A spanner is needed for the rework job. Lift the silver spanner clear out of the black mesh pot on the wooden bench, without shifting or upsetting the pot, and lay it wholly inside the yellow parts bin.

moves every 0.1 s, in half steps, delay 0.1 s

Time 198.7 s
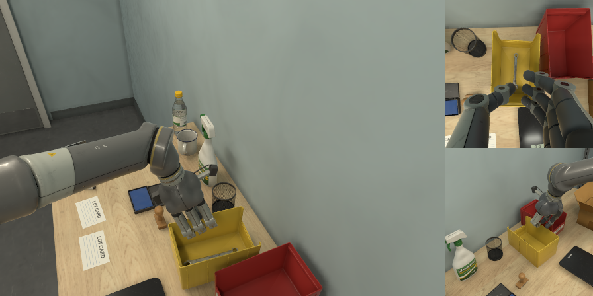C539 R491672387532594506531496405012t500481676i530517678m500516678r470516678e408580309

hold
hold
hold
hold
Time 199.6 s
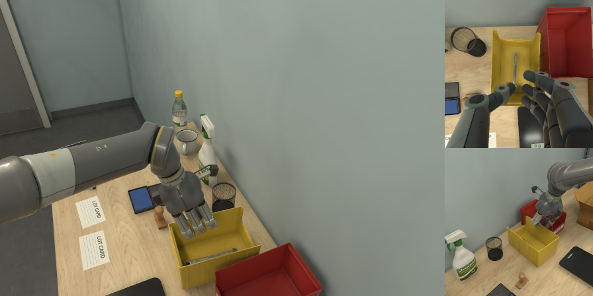C539 R491672387532595506531496405012t500481676i530517678m500516678r470516678e409580309

done
